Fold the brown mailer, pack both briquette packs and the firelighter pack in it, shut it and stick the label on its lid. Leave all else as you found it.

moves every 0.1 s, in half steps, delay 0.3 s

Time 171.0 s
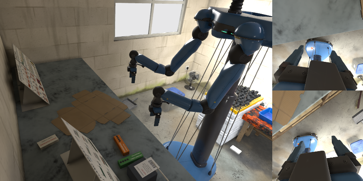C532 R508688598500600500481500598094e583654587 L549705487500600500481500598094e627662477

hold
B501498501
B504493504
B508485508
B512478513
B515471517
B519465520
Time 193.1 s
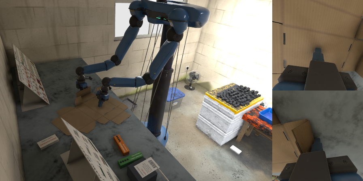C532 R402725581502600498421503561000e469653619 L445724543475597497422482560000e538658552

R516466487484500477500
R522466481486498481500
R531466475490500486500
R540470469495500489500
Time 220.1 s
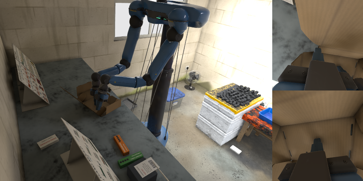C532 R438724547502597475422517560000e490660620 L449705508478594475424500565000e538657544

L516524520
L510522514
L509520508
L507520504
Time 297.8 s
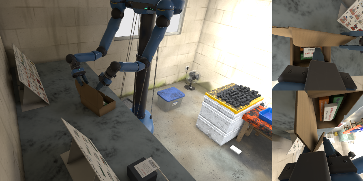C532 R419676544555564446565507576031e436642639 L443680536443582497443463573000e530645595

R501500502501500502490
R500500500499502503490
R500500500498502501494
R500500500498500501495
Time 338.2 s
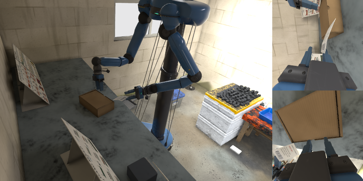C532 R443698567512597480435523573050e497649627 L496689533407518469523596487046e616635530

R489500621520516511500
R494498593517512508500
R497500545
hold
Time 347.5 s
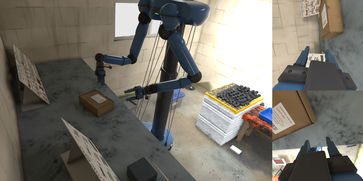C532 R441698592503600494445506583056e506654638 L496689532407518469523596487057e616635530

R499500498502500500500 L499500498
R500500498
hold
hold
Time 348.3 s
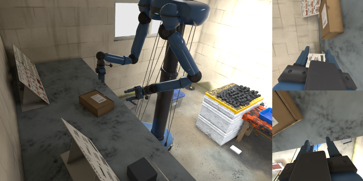C532 R440698602500600500449500586056e508655640 L496689533407518469523596487057e616635530

hold
hold
hold
hold
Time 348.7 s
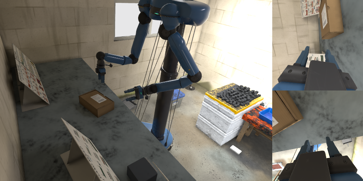C532 R440698602500600500449500586056e508655641 L496689532407518469523596487057e616635530

hold
hold
hold
hold
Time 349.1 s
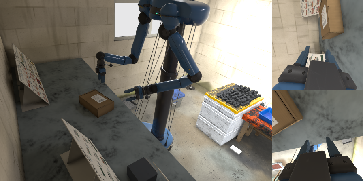C532 R440698602500600500449500586056e508655641 L496689533407518469523596487057e616635530

hold
hold
hold
hold
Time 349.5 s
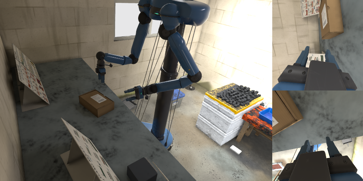C532 R440698602500600500449500586056e508655641 L496689532407518469523596487057e616635530

done
